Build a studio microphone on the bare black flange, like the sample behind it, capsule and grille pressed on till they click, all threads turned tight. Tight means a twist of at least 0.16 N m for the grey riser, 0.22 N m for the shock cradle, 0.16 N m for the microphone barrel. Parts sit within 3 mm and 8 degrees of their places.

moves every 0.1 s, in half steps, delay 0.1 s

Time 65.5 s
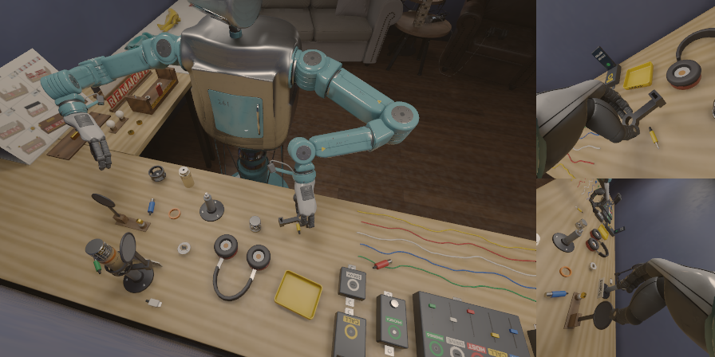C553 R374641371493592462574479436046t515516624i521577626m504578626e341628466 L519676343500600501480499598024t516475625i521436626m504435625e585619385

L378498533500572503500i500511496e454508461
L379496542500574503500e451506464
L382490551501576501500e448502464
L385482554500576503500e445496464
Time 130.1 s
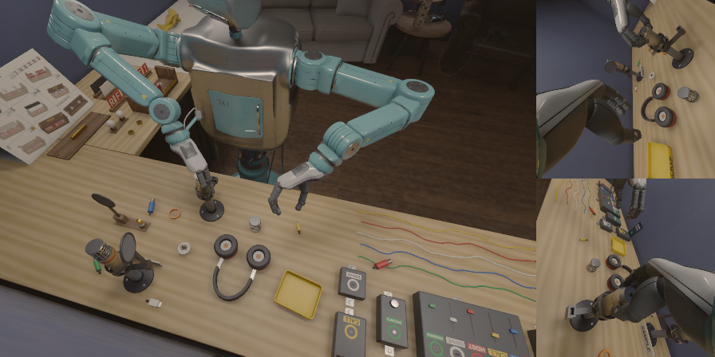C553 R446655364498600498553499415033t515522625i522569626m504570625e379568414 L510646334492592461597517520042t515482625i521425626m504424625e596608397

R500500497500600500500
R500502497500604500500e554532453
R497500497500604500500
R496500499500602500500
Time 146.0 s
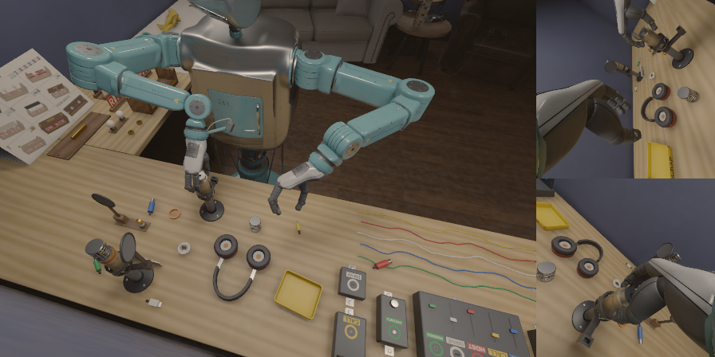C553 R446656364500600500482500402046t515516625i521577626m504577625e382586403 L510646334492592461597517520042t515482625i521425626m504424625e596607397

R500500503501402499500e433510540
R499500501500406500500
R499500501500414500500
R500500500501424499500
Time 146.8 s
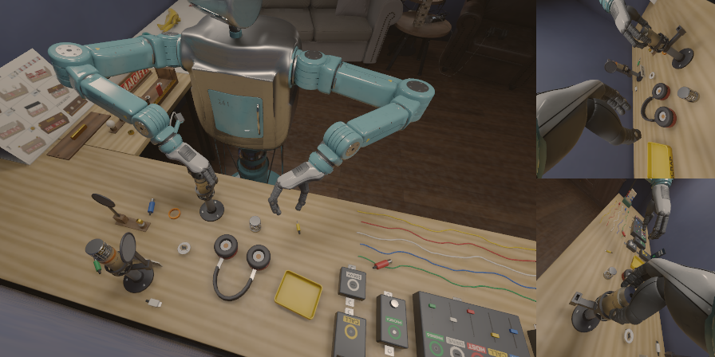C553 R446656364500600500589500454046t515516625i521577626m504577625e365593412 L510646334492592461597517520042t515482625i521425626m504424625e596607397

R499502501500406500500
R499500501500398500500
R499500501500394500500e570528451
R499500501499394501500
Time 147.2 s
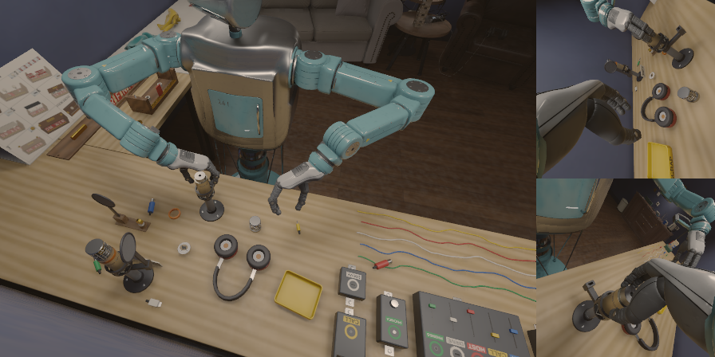C553 R445656365500600500598500518046t515516625i521577626m504577625e371606406 L510646334492592461597516520042t515482625i521425626m504424625e596607397

R499500499499396501500
R499500499499408501500e585498464
R500500500499446501500
R499500499499482501500
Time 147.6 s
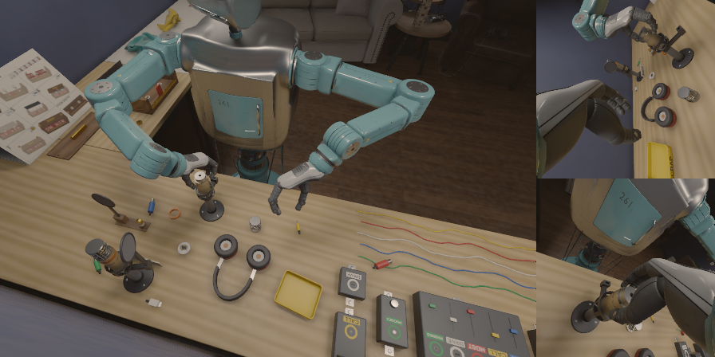C553 R445656365501600501561499579046t515516625i521577626m504577625e389608396 L510646334492592461597516520042t515482625i521425626m504424625e596608397

hold
hold
hold
Rt500502500i500498500m501499500
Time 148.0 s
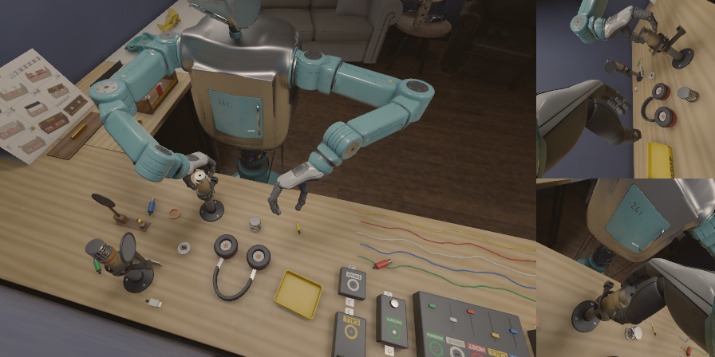C553 R445656365501600500554499584046t515516625i521577626m504577625e391607396 L510646334492592461597516520042t515482625i521425626m504424625e596608397

Rt500506500i500494500m501495500
R500500500t500506500
Rt500505500i500494500m500495500
Rt499500500i500494500m500495500
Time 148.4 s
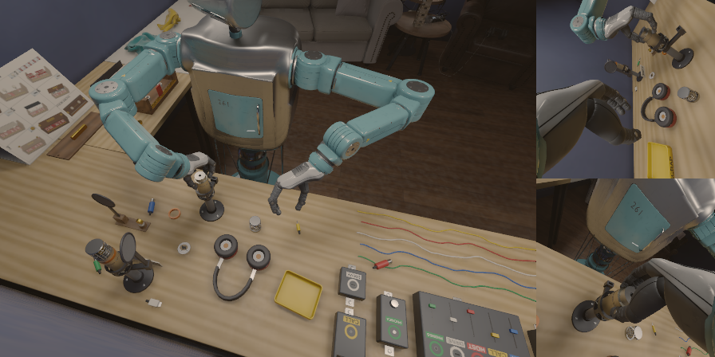C553 R445656365500600500554500584037t515520625i521572626m504574625e391607396 L510646334492592461597517520042t515482625i521425626m504424625e596608397

Ri500499500m500495500
Rt500503499i500498499m500500499
Rt501511498i499495498m500499499
Rt501516497i499491498m500497499
R500500500500516500500i499490498m500496499
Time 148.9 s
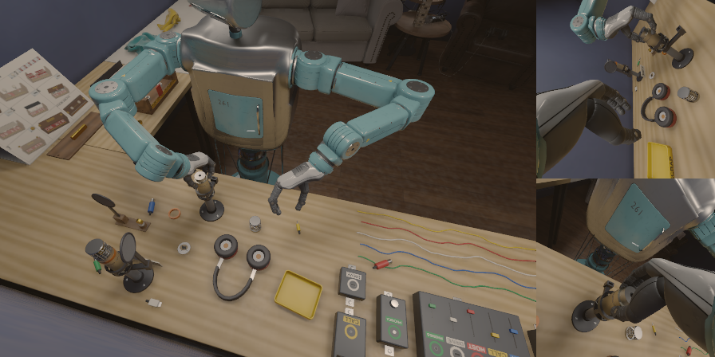C553 R445656365500600500554500584034t515521624i521569625m504571625e391607396 L510646334492592461597517520042t515482625i521425626m504424625e596608397

R501500501500540500500m500495499
R501500501500568500500t501515497e436496526
R503500500500594500500
R503500500500608500500t502516496i500490497
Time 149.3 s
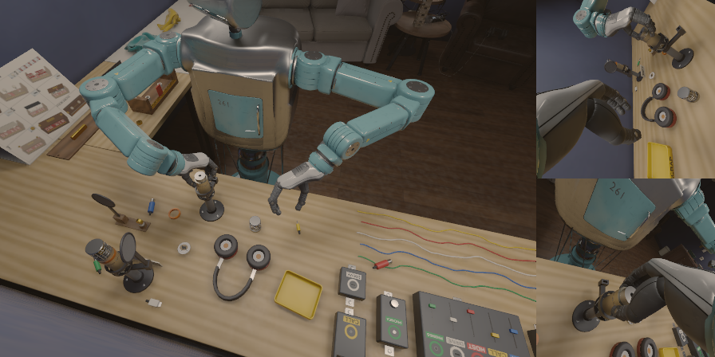C553 R445656365500600500581500559033t515522624i521569625m504571625e383607399 L510646334492592461597517520042t515482625i521425626m504424625e596608397

R503500500500612500500i500489497e419474554
R503500497500604497500
R503500497499594499500e464434538
R501500499500586500500
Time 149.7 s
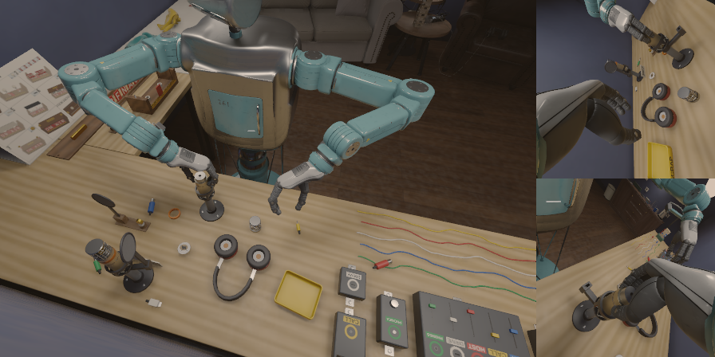C553 R446656365500600500599500486032t515522624i522569625m504570625e367603409 L510646334492592461597517520042t515482625i521425626m504424625e596608397

R501500499501578499500
R501500499501570499500
R501500499501568499500e513464502
R501500499500576500500e507510490 Le501502501
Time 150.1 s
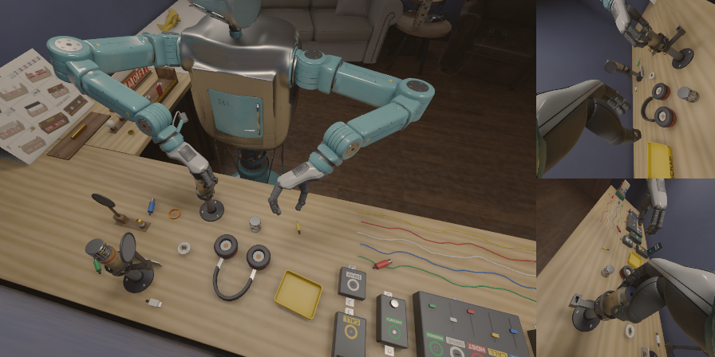C553 R446656365500600500577500436032t515522624i522569625m504571625e366588413 L510646334492592461597517520042t515482625i521425626m504424625e596607397

R500500497500586500500e513532479
R499500496500596500500
R499500496500606500500
R499500496500612500500
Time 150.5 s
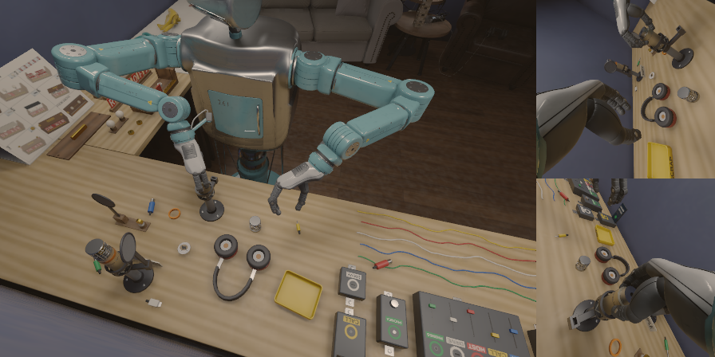C553 R446656364500600501523501403032t515522624i522569625m504571625e370590409 L510646334492592461597516520042t515482625i521425626m504424625e596608397

R499500496500614500500e590494452
R497500497500614500500e598492457
R497500497499614501500e599496464
R497500497499614501500
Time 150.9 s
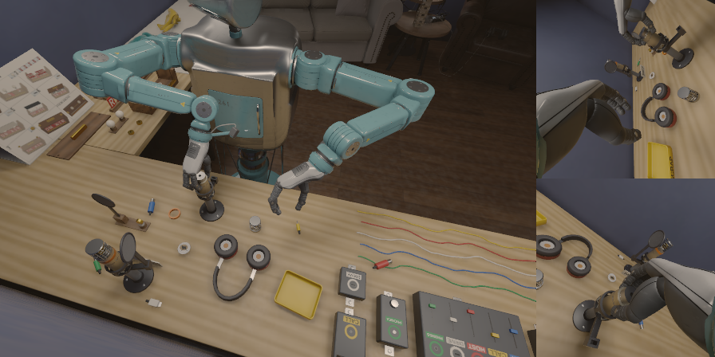C553 R446656363501600500444501417032t515522624i522569625m504570625e388589399 L510646334492592461597516520042t515482625i521425626m504424625e596608397

R496500499500612500500
R497500500500594500500
R497500500501552501500
R499500501500516500500
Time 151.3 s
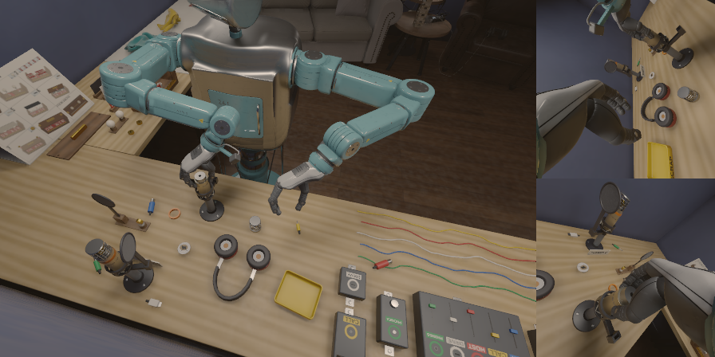C553 R446656363500600500403500475032t515522624i522569625m504570625e403594394 L510646334492592461597516520042t515482625i521425626m504424625e596608397

hold
R500500500500500500500
hold
hold
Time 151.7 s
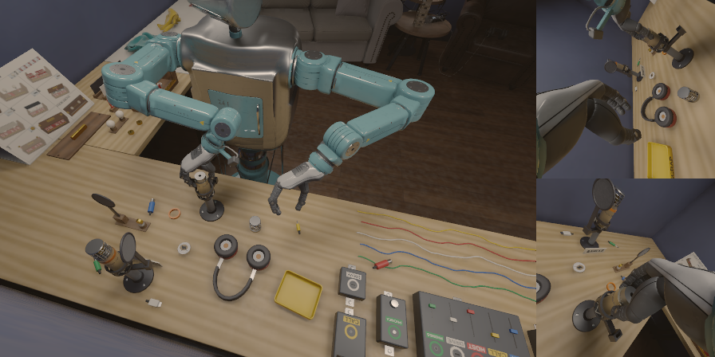C553 R446656363500600500402500478032t515522624i522569625m504570625e405594394 L510646334492592461597517520042t515482625i521425626m504424625e596608397

Rt502510498i499494499m500497499
R500500500500496500500t500502500i500499500m500499500
R500500500500488500500t500499500i500501500m500501500e493486504
R500500500500476500500t500499500i500501500m500502500
R500500500500446500500t500498500i500502500m500503500
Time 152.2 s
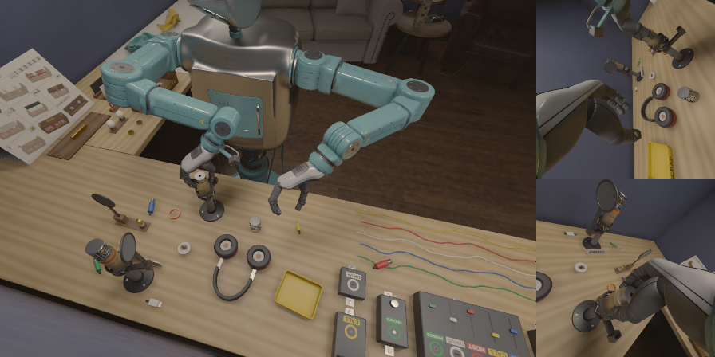C553 R446656363500600500404500472036t516520624i522570625m504571625e404593394 L510646334492592461597517520042t515482625i521425626m504424625e596608397

R501500501500414500500t499498500i500502500m500503500
R501500501499398499500t499495500i500506500m500504500e430474523
R501498501499396499500t500497500
R503498503500396500500t500499500i499504500m500502500
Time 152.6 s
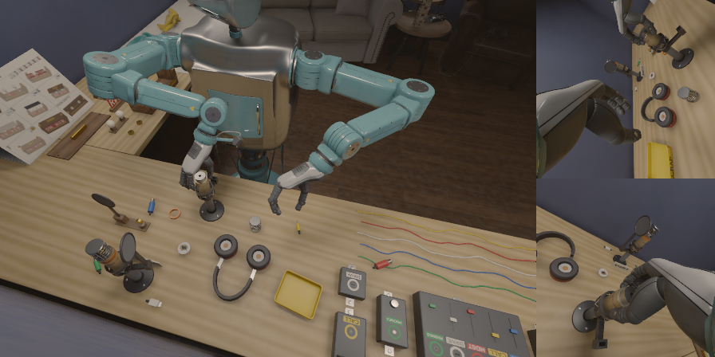C553 R446656363500600500438500421043t515517624i522575626m504576625e395589397 L510646334492592461597517520042t515482625i521425626m504424625e596608397

R501500501500396500500i499501500
R500500503500396500500e415504544
R500500503500398500500
R500500503501402499500
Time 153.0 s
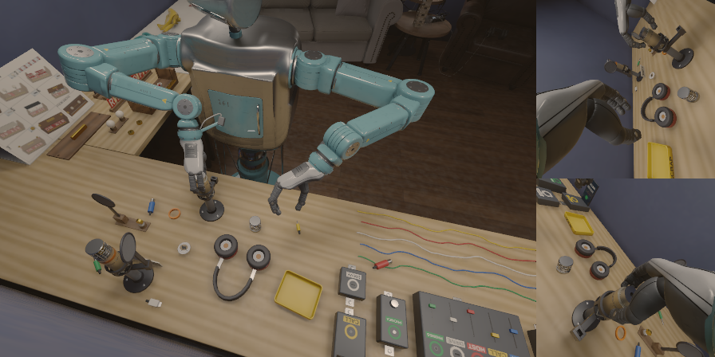C553 R446656364500600500510500401045t515516624i521577626m504577625e377589405 L510646334492592461597517520042t515482625i521425626m504424625e596608397

R499502501501408499500e453504535
R499500501501414499500
R500498500500422500500
R500498497499426499500
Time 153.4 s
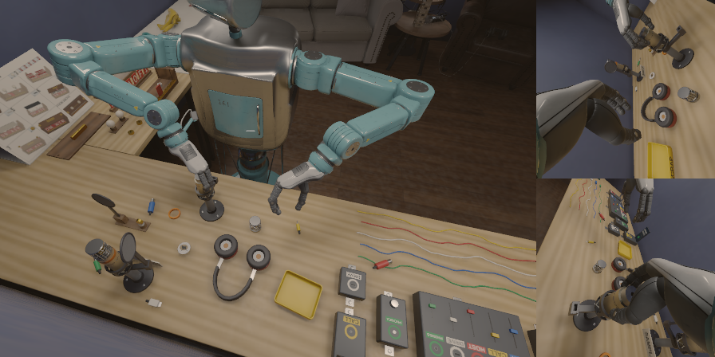C553 R446656365500600500569500428045t515516624i521577626m504577625e366589412 L510646334492592461597517520042t515482625i521425626m504424625e596608397

R499500499499424499500e490564493
R497500500500420500500
R497502503500414500500
R499500501500406500500
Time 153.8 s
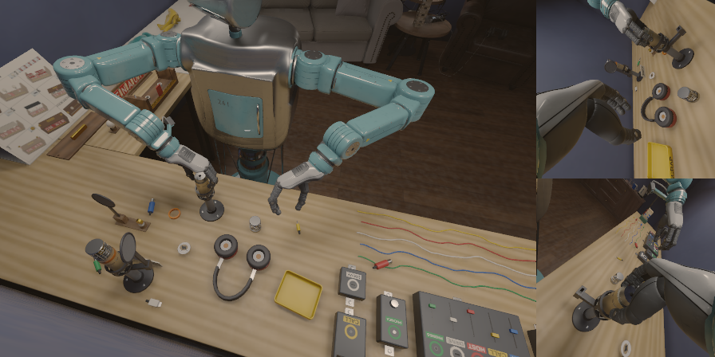C553 R446656365500600500597500476045t515516624i521577626m504577625e365600411 L510646334492592461597516520042t515482625i521425626m504424625e596607397

R499500501500398500500
R499500501500394500500e573522451
R500502500499394501500
R499500499499396501500
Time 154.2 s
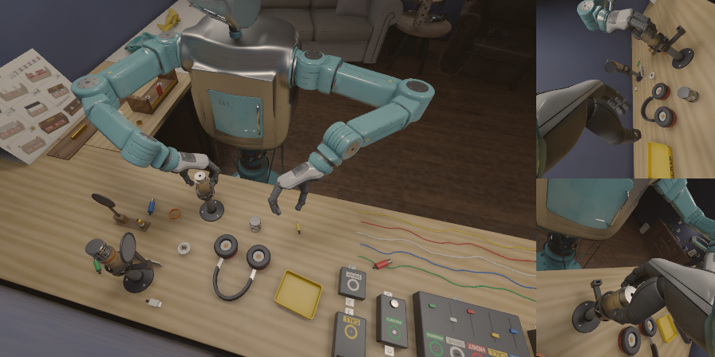C553 R445656365501600501588499547045t515516624i521577626m504577625e375608403 L510646334492592461597516520042t515482625i521425626m504424625e596608397

R499500499499412501500e581496466
R499500499499450501500
hold
hold
